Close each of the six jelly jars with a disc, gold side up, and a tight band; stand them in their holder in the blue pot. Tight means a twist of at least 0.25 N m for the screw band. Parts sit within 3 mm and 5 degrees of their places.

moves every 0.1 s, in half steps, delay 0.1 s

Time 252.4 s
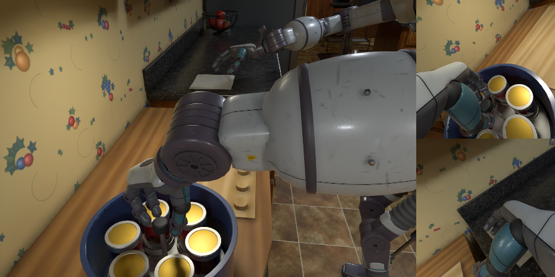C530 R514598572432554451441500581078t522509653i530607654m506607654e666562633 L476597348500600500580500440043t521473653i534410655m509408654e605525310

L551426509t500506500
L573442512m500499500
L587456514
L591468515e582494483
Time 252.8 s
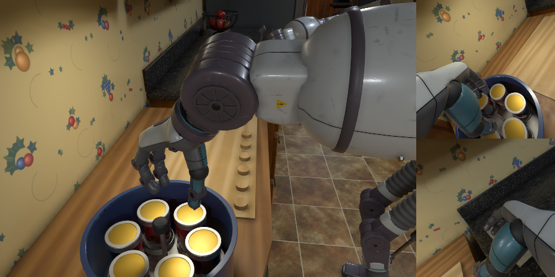C530 R514598572432554451441500581078t522509653i530607654m506607654e667562633 L485582350500600500580500441060t521482653i534402655m509401654e615523307

L588472517
L577476515
L561482512
L533490508
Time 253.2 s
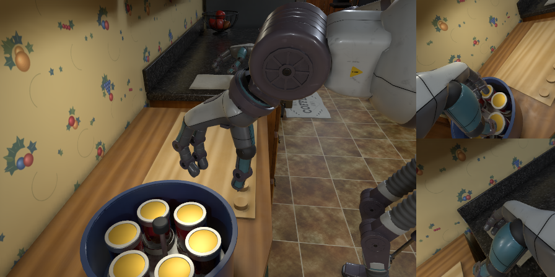C530 R514598572432554451441500581078t522509653i530607654m506607654e667562633 L503575352499600500581500441060t521482653i534402655m509402654e631521304

L512496502
hold
hold
hold
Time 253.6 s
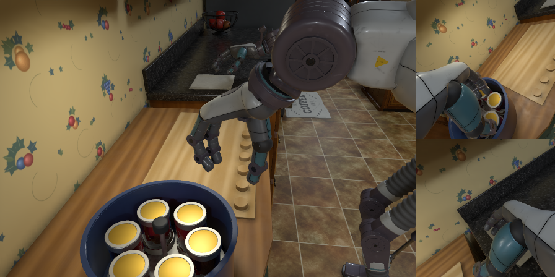C530 R514598572432554451441500581078t522509653i530607654m506607654e667562633 L508574353500600500580500441060t521482653i534402655m509402654e635521304

hold
L500500500
L496504499
L494504497
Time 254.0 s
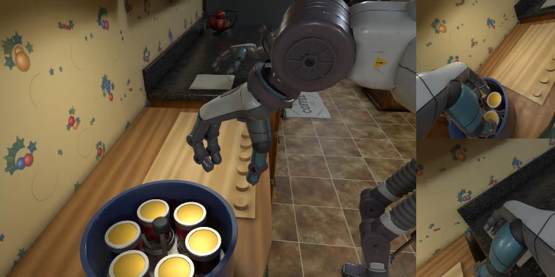C530 R514597572432554451441500581078t522509653i530607654m506607654e667562633 L508574353500600500580500441060t521482653i534402655m509402654e635521304

hold
hold
hold
hold
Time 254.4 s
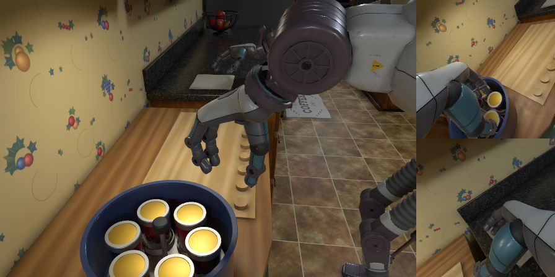C530 R514598572432554451441500581078t522509653i530607654m506607654e666562633 L507575353500600500580500440060t521482653i534402655m509402654e634521304

hold
hold
hold
hold
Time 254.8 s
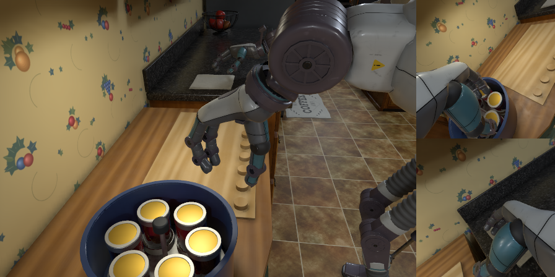C530 R514597572432554451441500581078t522509653i530607654m506607654e667562633 L507575353500600500580500441060t521482653i534402655m509402654e634521304

L500500500
hold
hold
hold
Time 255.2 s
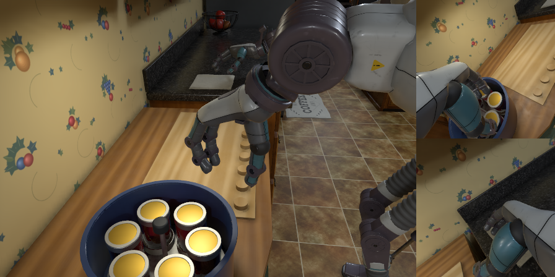C530 R514597572432554451441500581078t522509653i530607654m506607654e667562633 L507575353500600500580500441060t521482653i534402655m509402654e634521304

done
